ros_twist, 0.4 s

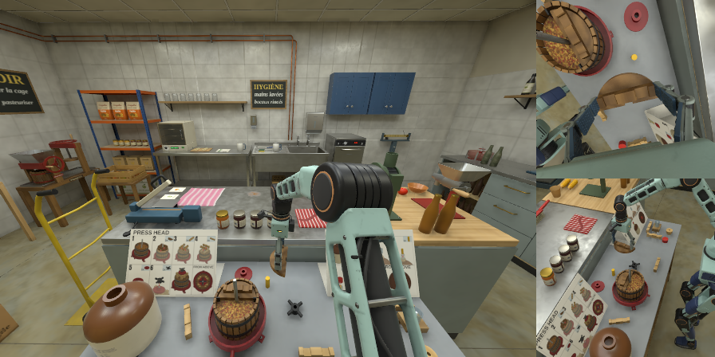R 571 88 260, 0 0 -100, 99 -16 0, 111. Base. Camera 13 135 817, 93 0 -37, 0 -100 0

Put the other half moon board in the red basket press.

twist: {linear: {x: -0.111, y: 0.113, z: 0.076}, angular: {x: 0.00, y: 0.00, z: 1.15}}
gripper: {position: 0.098}
cmd_vel: {linear: {x: 0.000, y: 0.000}, angular: {z: 0.000}}
